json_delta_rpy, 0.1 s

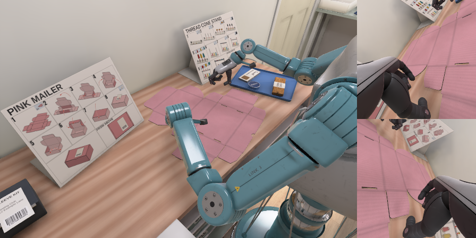R 581 -183 52, 6 9 -99, 60 79 10, 27, tips 16 17 109, 16 75 107, 6 44 74. L 516 207 55, 7 -5 -100, -83 55 -9, 29, tips 16 -16 110, 16 -76 107, 7 -44 74. Base. Camera 52 690 698, 51 -56 -65, -74 -68 0

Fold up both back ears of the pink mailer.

{"right": {"position": {"x": 3.0, "y": 0.9, "z": -4.0}, "rotation": {"roll": -0.3, "pitch": -0.2, "yaw": 0.5}, "grip": 0.30}, "left": {"position": {"x": 6.2, "y": -6.7, "z": -3.9}, "rotation": {"roll": -0.2, "pitch": -0.2, "yaw": -1.4}, "thumb": {"thumb_x": 0.1, "thumb_y": -1.1, "thumb_z": 0.8}, "index": {"index_x": 0.0, "index_y": 2.5, "index_z": 0.0}}}
